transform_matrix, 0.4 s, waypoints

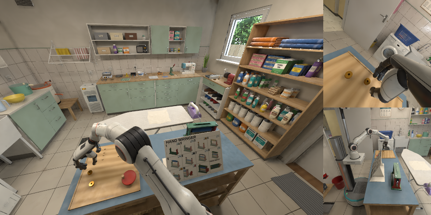R 552 539 84, 0 0 -100, -19 98 0, 34, tips 22 39 177, 33 94 178, 9 94 178, -14 57 94, -30 55 85. Base. Camera 30 140 816, 83 -18 -53, -21 -98 0
matrix: -0.982 -0.191 -0.002 0.552 -0.191 0.982 0.000 0.539 0.002 0.000 -1.000 0.084; gripper: 0.034; thumb: 0.022 0.039 0.177; index: 0.033 0.094 0.178; middle: 0.009 0.094 0.178; ring: -0.014 0.057 0.094; little: -0.030 0.055 0.085
base: 0.000 0.000 0.000

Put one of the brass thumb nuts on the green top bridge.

matrix: -0.982 -0.191 0.005 0.534 -0.191 0.982 -0.003 0.548 -0.005 -0.004 -1.000 0.046; thumb: 0.021 0.038 0.177; little: -0.030 0.055 0.084
